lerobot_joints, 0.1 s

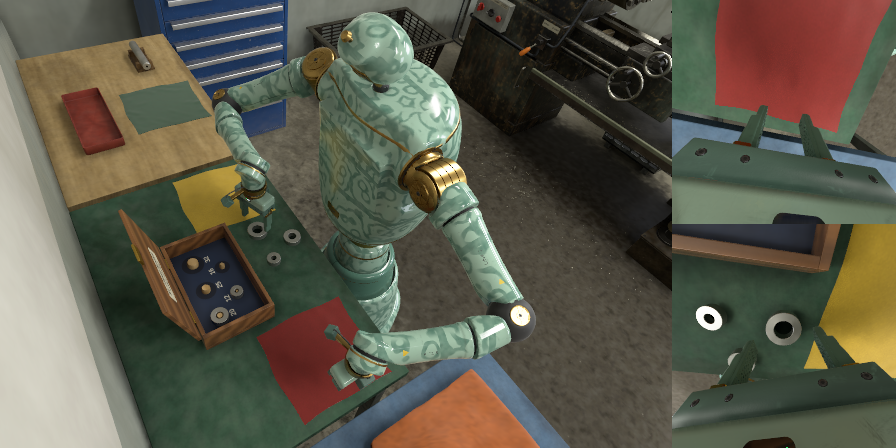R joints 63 37 -83 124 99 -115 102, 340 -119 64, -1 0 -100, 36 -93 0, 79. L joints 6 74 -12 112 109 -96 -36, 364 411 80, 0 -18 -98, -100 -3 1, 45. Torso joints 335. Base. Camera 672 665 1077, -40 -50 -77, -84 53 10
{"right_j1.pos": 63.2, "right_j2.pos": 36.6, "right_j3.pos": -82.7, "right_j4.pos": 123.9, "right_j5.pos": 98.7, "right_j6.pos": -114.7, "right_j7.pos": 101.6, "right_grip.pos": 71, "left_j1.pos": 6.4, "left_j2.pos": 74.3, "left_j3.pos": -12.2, "left_j4.pos": 111.6, "left_j5.pos": 109.4, "left_j6.pos": -96.1, "left_j7.pos": -36.1, "left_grip.pos": 41, "t1.pos": 334.5, "forward.pos": 0.0, "left.pos": 0.0, "turn_left.pos": 0.0}

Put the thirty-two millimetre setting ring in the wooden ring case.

{"right_j1.pos": 63.3, "right_j2.pos": 36.6, "right_j3.pos": -82.7, "right_j4.pos": 123.9, "right_j5.pos": 98.7, "right_j6.pos": -114.7, "right_j7.pos": 101.6, "right_grip.pos": 71, "left_j1.pos": 4.6, "left_j2.pos": 75.3, "left_j3.pos": -10.9, "left_j4.pos": 111.3, "left_j5.pos": 109.5, "left_j6.pos": -94.9, "left_j7.pos": -38.6, "left_grip.pos": 41, "t1.pos": 334.5, "forward.pos": 0.2, "left.pos": -0.1, "turn_left.pos": 0.0}
